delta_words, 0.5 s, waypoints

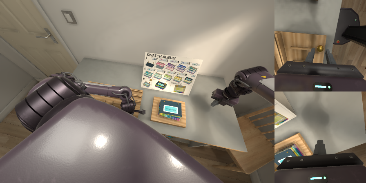R 493 593 268, 0 100 0, 85 0 -53, 0. L -52 709 215, 0 100 0, -21 0 -98, 37. Base. Head 39 58. Camera 753, 0 85 53, 100 0 0

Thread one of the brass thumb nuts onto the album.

R right 0 L down 19 tipaway 0 close 37 B500500500
